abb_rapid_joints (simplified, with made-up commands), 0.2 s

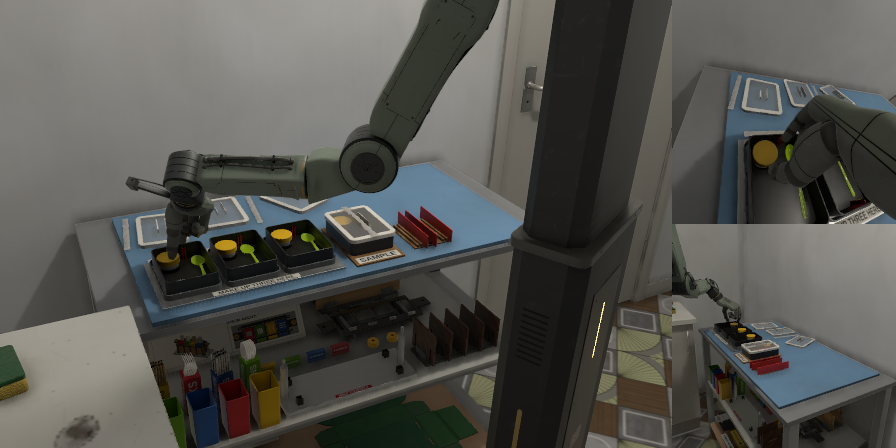R joints -30 19 69 -38 -76 100, 647 189 905, 22 13 -97, 52 -85 0, 26, tips 20 25 149, 20 88 150, 8 53 89, -13 48 80. Torso joints 831. Base. Camera -414 986 1599, 55 -70 -45, -78 -62 1
MoveAbsJ [-30.1,18.6,69.1,-38.1,-75.6,99.7], v10, fine, tool0;
g_MoveTo 26.0;
Set_thumb [19.5,25.3,148.6];
Set_index [19.7,88.0,149.6];
Set_middle [7.6,52.7,88.7];
Set_ring [-13.3,48.4,79.5];
Set_torso [831.4];
Set_base [0.0,0.0,0.0];

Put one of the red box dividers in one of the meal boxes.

MoveAbsJ [-27.4,16.5,73.5,-34.5,-76.3,91.0], v150, fine, tool0;
g_MoveTo 17.6;
Set_thumb [19.5,29.5,148.6];
Set_index [20.2,79.4,149.6];
Set_middle [7.4,52.9,88.7];
Set_ring [-13.3,48.4,80.0];
